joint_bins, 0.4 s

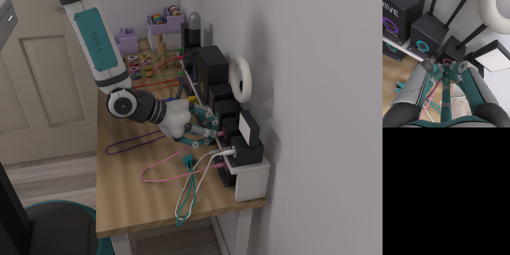R joints 32 59 108 -37 -48 118, 661 -238 158, 85 0 -52, -17 -95 -27, 10, tips 0 -13 145, 11 -4 144, 6 9 144, -9 12 146, -14 -5 146. Torso joints 820. Base. Camera 470 -896 682, 16 78 -60, 98 -22 -2

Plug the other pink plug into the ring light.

129 131 129 133 115 122 22 128 126 129 130 127 129 130 130 130 126 130 130 126 128 130 128 128 128 128
